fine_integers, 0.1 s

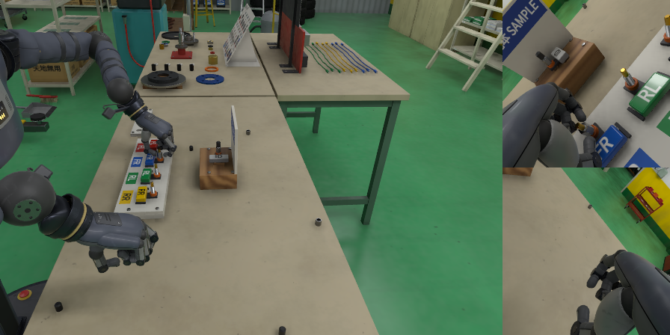R 399 -419 124, 6 1 -100, 96 26 6, 15, tips 17 26 106, 17 68 108, 7 44 74, -10 40 66, -21 39 59. L 467 96 39, 4 -3 -100, -88 47 -5, 12, tips 18 -28 107, 17 -66 108, 6 -43 74, -10 -40 66, -21 -39 60. Base. Camera 475 -926 621, 22 82 -52, 97 -24 3
39896,-41871,12417,18884,24560,698,1473,1720,2588,10617,1747,6760,10768,659,4360,7381,-979,4011,6593,-2124,3866,5921,46713,9633,3895,-16064,26719,-691,1190,1787,-2757,10689,1738,-6562,10781,603,-4332,7386,-981,-4034,6596,-2149,-3905,5982,0,0,0

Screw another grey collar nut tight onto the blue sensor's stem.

39932,-41925,12372,18889,24564,703,1433,1716,2516,10696,1751,6748,10763,660,4333,7345,-985,4016,6575,-2097,3868,5921,46745,9667,3985,-21634,22200,-616,1166,1786,-2721,10658,1712,-6532,10769,572,-4371,7393,-984,-4043,6614,-2139,-3956,5915,-21,-3,-3
